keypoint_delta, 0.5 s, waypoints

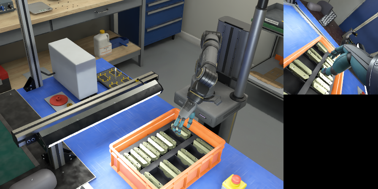R 188 827 907, -3 100 -2, -75 -3 -66, 46, tips 13 13 105, 18 69 106, 3 72 105. Base. Camera 1051, 2 59 80, 100 -3 0

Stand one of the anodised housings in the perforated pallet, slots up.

R459593425499502499491497490t500495500i500502500m500500500 B500500500
